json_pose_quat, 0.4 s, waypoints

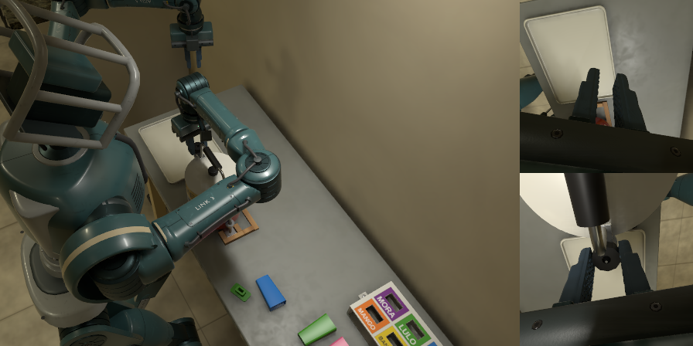R 331 138 187, 0 1 -100, -99 -17 -1, 27. L 420 380 247, 0 0 -100, 95 -31 0, 16. Base. Camera 63 -684 1214, 29 53 -80, 90 -44 4
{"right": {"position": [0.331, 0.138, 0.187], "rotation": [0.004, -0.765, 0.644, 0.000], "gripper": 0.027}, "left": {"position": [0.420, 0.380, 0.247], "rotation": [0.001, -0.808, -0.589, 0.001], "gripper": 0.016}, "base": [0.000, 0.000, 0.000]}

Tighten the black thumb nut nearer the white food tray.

{"right": {"position": [0.332, 0.138, 0.187], "rotation": [0.003, -0.414, 0.910, 0.000], "gripper": 0.017}}
